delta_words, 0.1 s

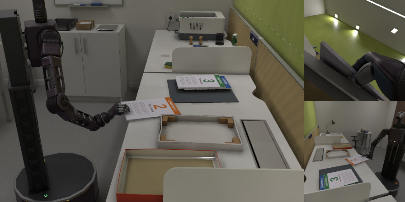R -135 796 1588, 94 23 24, 22 -97 6, 2, tips 12 28 104, 17 43 103, 3 43 103, -10 42 101, -22 46 91. Base. Camera 812, 0 42 91, 100 1 0

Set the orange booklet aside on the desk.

R left 1 down 7 tipaway 0 close 2t500536479i498481488m501493496r501494497l500500500 B500500500
